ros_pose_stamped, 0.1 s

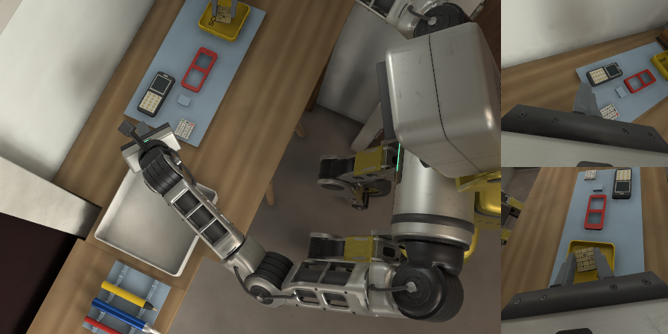R 492 -365 65, -3 71 -71, 100 5 0, 34. L 615 -38 93, 46 -59 -67, -78 -62 0, 0. Base. Camera 319 264 1168, 4 -23 -97, -99 -16 -1
right_pose: {position: {x: 0.4917, y: -0.3651, z: 0.0648}, orientation: {x: -0.637, y: -0.669, z: -0.267, w: 0.276}}
right_gripper: {position: 0.0335}
left_pose: {position: {x: 0.6153, y: -0.0382, z: 0.0933}, orientation: {x: 0.822, y: -0.397, z: 0.367, w: 0.180}}
left_gripper: {position: 0.0000}
base: {forward: 0.0000, left: 0.0000, turn_left: 0.000}

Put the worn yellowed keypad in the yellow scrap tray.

right_pose: {position: {x: 0.4909, y: -0.3662, z: 0.0638}, orientation: {x: -0.637, y: -0.669, z: -0.266, w: 0.277}}
right_gripper: {position: 0.0000}
left_pose: {position: {x: 0.6153, y: -0.0383, z: 0.0933}, orientation: {x: 0.822, y: -0.397, z: 0.367, w: 0.180}}
left_gripper: {position: 0.0001}
